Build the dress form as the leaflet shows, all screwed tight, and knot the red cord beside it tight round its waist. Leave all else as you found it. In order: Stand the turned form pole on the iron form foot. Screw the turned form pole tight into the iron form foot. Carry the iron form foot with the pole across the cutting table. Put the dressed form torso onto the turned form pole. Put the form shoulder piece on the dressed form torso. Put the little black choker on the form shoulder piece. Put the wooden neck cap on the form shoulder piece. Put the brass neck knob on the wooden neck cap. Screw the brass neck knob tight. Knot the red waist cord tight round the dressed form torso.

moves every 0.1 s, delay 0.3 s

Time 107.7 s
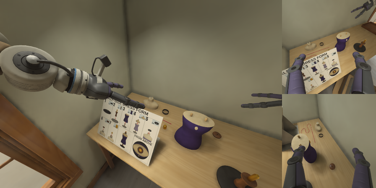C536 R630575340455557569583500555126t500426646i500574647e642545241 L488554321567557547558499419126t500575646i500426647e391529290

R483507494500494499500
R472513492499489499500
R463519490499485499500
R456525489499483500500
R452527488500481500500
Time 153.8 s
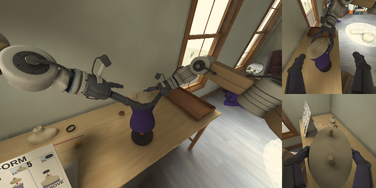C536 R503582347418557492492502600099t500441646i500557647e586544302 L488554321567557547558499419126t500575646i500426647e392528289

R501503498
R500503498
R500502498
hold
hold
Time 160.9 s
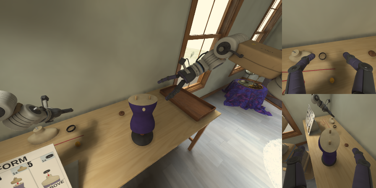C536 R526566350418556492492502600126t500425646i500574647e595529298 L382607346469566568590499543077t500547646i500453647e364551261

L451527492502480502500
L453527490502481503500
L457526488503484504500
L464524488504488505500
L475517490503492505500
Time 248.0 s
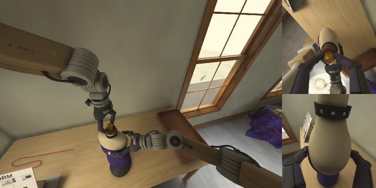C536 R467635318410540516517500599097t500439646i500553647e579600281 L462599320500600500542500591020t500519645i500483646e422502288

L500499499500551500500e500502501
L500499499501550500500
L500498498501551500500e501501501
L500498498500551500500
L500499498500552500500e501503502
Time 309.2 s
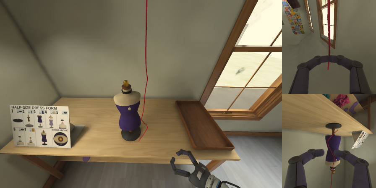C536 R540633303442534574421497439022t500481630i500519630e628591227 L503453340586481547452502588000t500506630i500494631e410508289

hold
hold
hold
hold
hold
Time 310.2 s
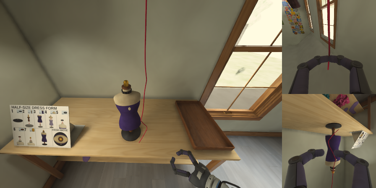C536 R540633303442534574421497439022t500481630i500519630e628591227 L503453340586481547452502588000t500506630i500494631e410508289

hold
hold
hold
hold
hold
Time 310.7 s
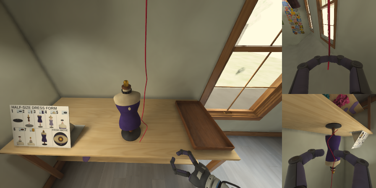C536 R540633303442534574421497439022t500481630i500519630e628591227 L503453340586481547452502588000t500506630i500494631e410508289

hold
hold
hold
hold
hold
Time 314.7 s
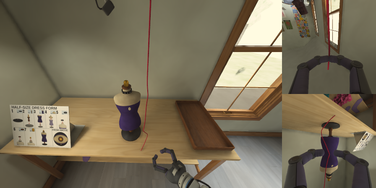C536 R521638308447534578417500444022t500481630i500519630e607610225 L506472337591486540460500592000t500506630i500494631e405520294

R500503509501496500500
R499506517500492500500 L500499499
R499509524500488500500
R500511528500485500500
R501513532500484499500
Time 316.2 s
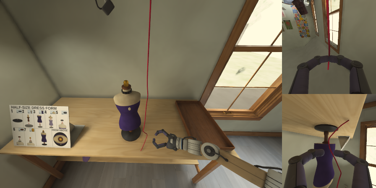C536 R520651338416534542455501411022t500481630i500519630e606601265 L506472336591486540460500592000t500506630i500494631e404520293

R499499500
R494499501
R489499502499500501500
R485500504
R483502506
R483503506
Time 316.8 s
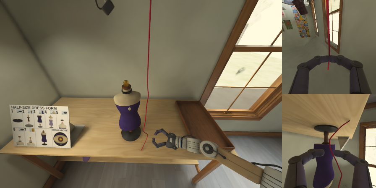C536 R519652339416534541456501410022t500481630i500519630e605601266 L506472336591486540460500592000t500506630i500494631e404520293

R485504506
R489503504
R493502502
R497500501
hold
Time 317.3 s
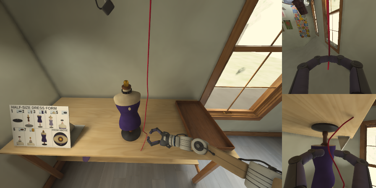C536 R510654342415534541456499410022t500481630i500519630e597602271 L506472336591486540460500592000t500506630i500494631e405520293

hold
hold
Rt500505500i500495500
hold
hold
Rt500503500i500495500
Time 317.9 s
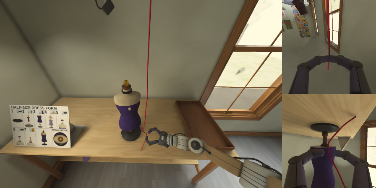C536 R509655343415534541456499410021t500481630i500519630e595603272 L506472336591486540460500592000t500506630i500494631e405520293

Rt500503500i500495500
Rt500503500
Rt500503500i500495500
Rt500504500i500495500
Rt500504500i500495500
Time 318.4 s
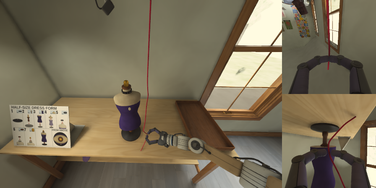C536 R509655343415534541456499410008t500487630i500511630e595603272 L506472336591486540460500592000t500506630i500494631e405520293

Rt500504500i500495500
Rt500505500i500495500
Rt500505499i500494499
Rt500502498i500497498
Rt500509493i500486491
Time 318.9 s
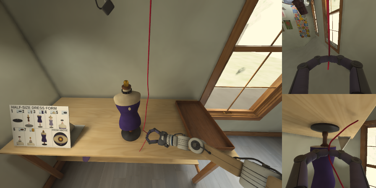C536 R509655343415534541456499410000t500491631i500507631e595603272 L506472336591486540460500592000t500506630i500494631e405520293

Rt500516487i500476481
Rt500521483i500471474
Rt500520484i500472475
hold
Ri500473477
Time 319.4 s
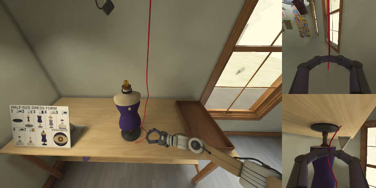C536 R509655343415534541456500410000t500493631i500505631e595603272 L506472336591486540460500592000t500506630i500494631e405520293

hold
hold
hold
hold
hold
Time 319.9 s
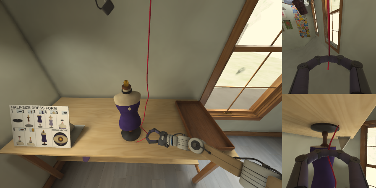C536 R509655343415534541456499410000t500494630i500505630e595603272 L506472336591486540460500592000t500506630i500494631e405520293

hold
hold
hold
hold
hold
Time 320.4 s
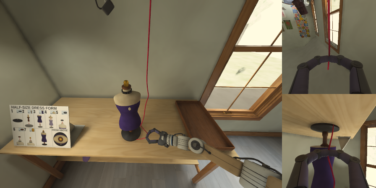C536 R509655343415534541456500410000t500494630i500505630e595603272 L506472336591486540460500592000t500506630i500494631e405520293

hold
hold
hold
hold
hold
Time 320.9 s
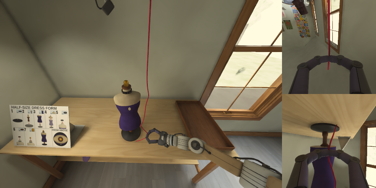C536 R509655343415534541456500410000t500494630i500505630e595603272 L506472336591486540460500592000t500506630i500494631e405520293

hold
hold
hold
hold
R497494493501500502500 L494498493
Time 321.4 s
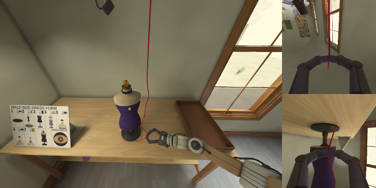C536 R509655343415534541456499410000t500494630i500505630e595603272 L506472336591486540460500592000t500506630i500494631e405520293

R494488485503499505500 L486496486501500500500
R490481476505499510500 L475495479502500499500
R485476470507499513500 L465496474
R481475470507500514500 L456502479502499500500
R479478474507500513500 L451508489502497500500
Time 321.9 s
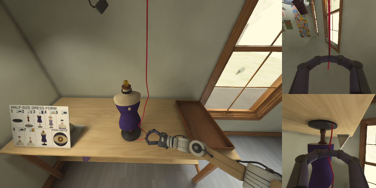C536 R507651339413528541457500410000t500494630i500505630e596604269 L502471333591485540460499591000t500506630i500494631e402520292

R477482480506500512500 L449515503501495500500
R477487487504500509500 L451520514500493500500e467522479
R478490490503500508500 L452524521499491500500
R478490489503500507500 L455526524499490501500
R479489489504501506500 L458527527499490501500
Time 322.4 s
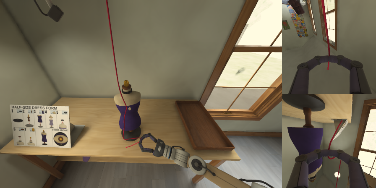C536 R496640326410503543457500410000t500494630i500505630e595610259 L476476328588483545454497589000t500506630i500494631e384528284

R480488488503501506500 L461528531498489501500
R484486487503500507500 L467528534498488500500
R487483486503500507500 L474530539498487501500
R489480484503500506500 L481530543499487501500
R492479483503500505500 L489529544499488501500
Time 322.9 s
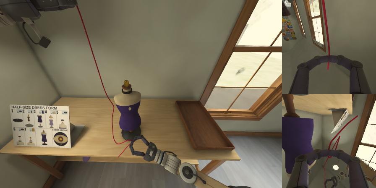C536 R485634321410490543456500410000t500494630i500505630e587614255 L452491344577485562438499578000t500506630i500494631e371539273

R494481484502500504500 L498530545498488501500
R495483486 L509529544498489502500
R497487488 L522527543498490502500e524506527
R499491492e503499499 L533524539497490502500
R501493494 L541521534496491501500
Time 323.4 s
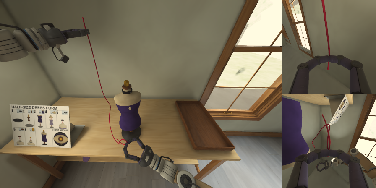C536 R479624313412480543456500410000t500494630i500505630e585616251 L444509369562489578422500562000t500506630i500494631e373547276

R501494494500500499500 L547519529494492500500
R500496494499500498500 L553520523492491499500
R501496494499500497500 L557517516491491499500
R501497494498500496500 L557516508490492498500
R501498494498499496500 L559518502489493497500
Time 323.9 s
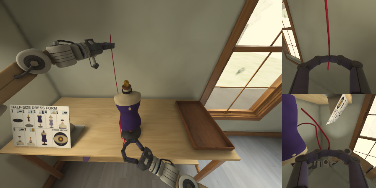C536 R478620309412481543456500410000t500494630i500505630e586616248 L463523390548497587413503549000t500506630i500494631e390549291

R501498495498499495500 L558522495490495498500
R500498495498500495500 L554524490492499500500
R499498494497500494500 L551528484495504503500
R499498494496500493500 L546529478499509505500
R499497495496499493500 L542529473501514507500
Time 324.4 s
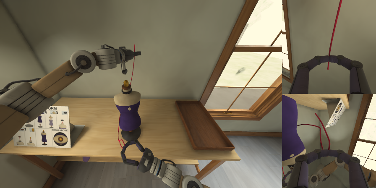C536 R478620306410490543457500410000t500494630i500505630e589616248 L493536393538513592408513537000t500506630i500494631e416548302

R500498495496499493500 L538530469502517508500
R501498495497499492500 L531530464503519507500
R502498494497499492500 L525531459502519506500e489513498
R503498493496499492500 L516529455500519505500
R504498493496499492500 L508528452498519504500
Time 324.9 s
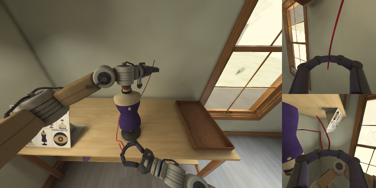C536 R478620304410504543457499410000t500494630i500505630e592615249 L517553380556519581417503556000t500506630i500494631e426554303

R504499493497499492500 L497525450498518503500
R504500492497498492500 L487522449498516503500
R504502492497498492500 L476519450497515503500
R505503492497498493500 L468516453497513503500
R506502490498497494500 L462515457498511503500e455499481
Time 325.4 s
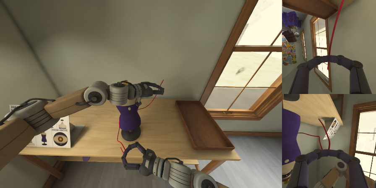C536 R480620301411521540459500409000t500494630i500505630e595613251 L523569354578525558441498581000t500506630i500494631e416562301

R508502489498497495500 L458515460498509504500e453497477
R510502489499497495500 L455516465498507505500
R510501488499496496500 L454519470497505505500
R510500488499496496500 L453525474497503506500
R509499488499496497500 L454530478496502507500
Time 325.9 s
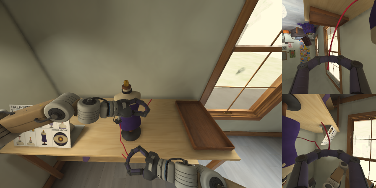C536 R485622296412533535463500407000t500494630i500505630e599610255 L504579330586532540458498591000t500506630i500494631e392564291

R508498490499496498500 L459532484496500507500
R507497491499497498500 L465531488496499506500
R504497493500498498500 L476524492497499505500
R503498495500498499500 L486515495498499503500
L493507498
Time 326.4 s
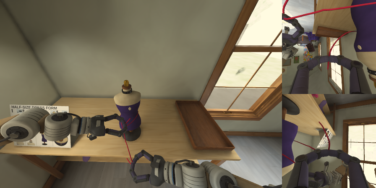C536 R490622290412539528470501405000t500494630i500505630e605606257 L481595318583544535461500592000t500506630i500494631e373565273

L499501499499500501500
hold
hold
hold
hold
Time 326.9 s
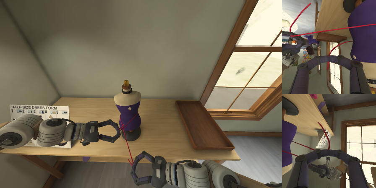C536 R490622289412541526472501404000t500494630i500505630e607605258 L475602316581548534460502592000t500506630i500494631e369565267

hold
L502498499
hold
hold
R501498498
hold
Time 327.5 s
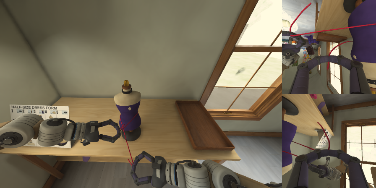C536 R490622289412541526472501404000t500494630i500505630e607605258 L475602316581548534460502592000t500506630i500494631e369565267

R502498500502499500500 L500499499
R503496502504498500500
R504491505508496499500 L501500498501500500500
R505487509512493498500 L501501498
R507484513516491498500 L501501498500500499500
R509482515518490498500 L500502498
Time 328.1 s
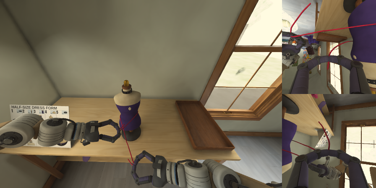C536 R491621289412540526473503404000t500494630i500505630e607604258 L475602317581548534460502592000t500506630i500494631e369565267

R509481515519489498500 L500502497501500499500
R509481517520489497500 L501501497
R509481517520489497500 L501501497501499499500
R508482516519489497500 L501502498
R506481515519489497500 L500502498501500499500
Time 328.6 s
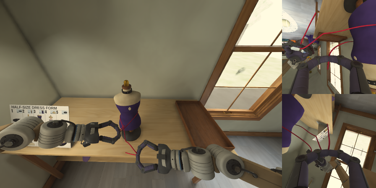C536 R494613296409536522490533406000t500494630i500505630e611597266 L475603316581547535460501592000t500506630i500494631e368566266

R503480514520490497500 L500501498
R500480513520490497500 L500501497501500499500
R497479512519490497500 L500502497
R496478512520491497500 L500502497500500499500
R495478512520491498500i500472476 L500502497500500499500
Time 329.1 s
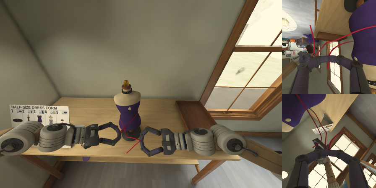C536 R498603305408534517511566425000t500494630i500505630e614588274 L475604315582545536460500592000t500506630i500494631e368567264

R495478512520491498500 L501502497501500499500
R493478512519491497500 L501502498501500499500
R489479512517492498500 L501502498
R483480513514494498500 L502503498500500499500
R479483513510496499500 L502504498501500498500
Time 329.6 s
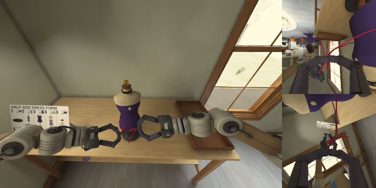C536 R495592313407533513525587458000t500494630i500505631e610580283 L475606314583543536460500591000t500506630i500494631e368569263

R478486512506497500500 L502503499
R481489509504498500500 L502503499501499499500
R486492506 L502502499
R492494503 L502500498500500499500
hold
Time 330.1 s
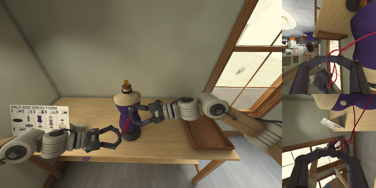C536 R485582320406533510531593483000t500494630i500505631e600574293 L476608314584541537460500592000t500506630i500494631e368571262

hold
hold
R501499499501500500500
R501499499 L501499499
R501499499503499500500
R502498499506498499500
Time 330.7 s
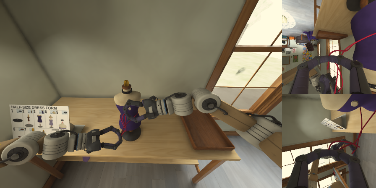C536 R481580322406533510532594484000t500494630i500505631e596572295 L476609314584540537459501591000t500506630i500494631e368572261

R502498500510496499500
R502498501515494499500
R502499502519493498500
R500500502520493498500
R498501503520492498500
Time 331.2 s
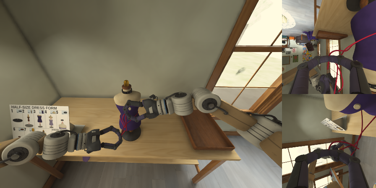C536 R481580322406533510533594494000t500494630i500505631e596572295 L476609314584540537459501591000t500506630i500494631e369572262

R496502504521492498500
R495504505520493498500
R495504505517494499500
R496502504512496499500
R498501502508498499500
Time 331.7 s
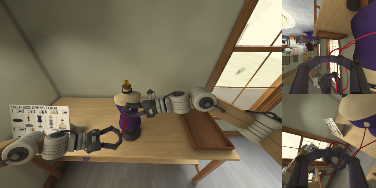C536 R480581325406533509534587535000t500494631i500505631e596570296 L476609314584540537459501591000t500506630i500494631e369572261

R499500500
hold
hold
hold
hold
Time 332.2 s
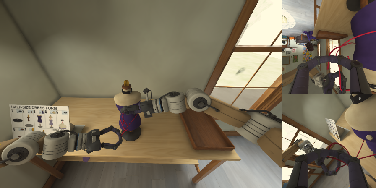C536 R478583327406533509533578554000t500494631i500505631e594569297 L477609314584540537459501591000t500506630i500494631e369572261

R501500501
R501502504501499501500 L501499499501500500500
R501504508
R501507511 L501499498501500499500
R501511512501500500500 L500500498501499498500
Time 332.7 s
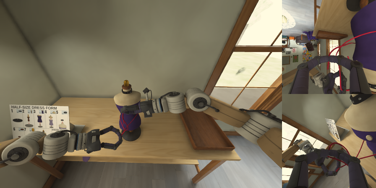C536 R478583328406533509533578554000t500494631i500505631e593569297 L476609314584540537459501591000t500506630i500494631e369572262

R500515510 L500500498502499498500
R500518508499501500500 L500500497
R501519505498502500500 L499500496501500498500
R501521502497503500500 L497501494
R500521499495504500500 L496501492
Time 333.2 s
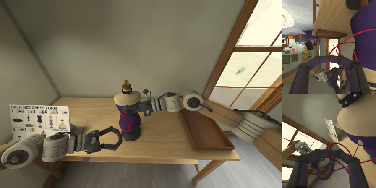C536 R478589334406532509531577555000t500494631i500505631e591571297 L476610314585537539458500591000t500506630i500494631e368573260

R499521497491506500500 L494501488500500499500
R499520496488507501500 L491501486500500498500
R499517495487507501500 L490501485500500498500
R499514495488507501500 L490501485499500499500
R500511496490506501500 L492501488
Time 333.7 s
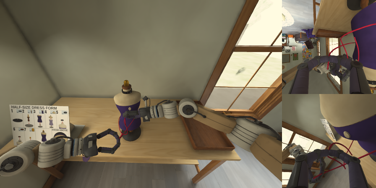C536 R477601335406533511535582546000t500494631i500505631e589577295 L474611310585534539458500591000t500506630i500494631e366572256

R500507497493503501500 L495500492
hold
R501500498499501500500
L501498499
hold
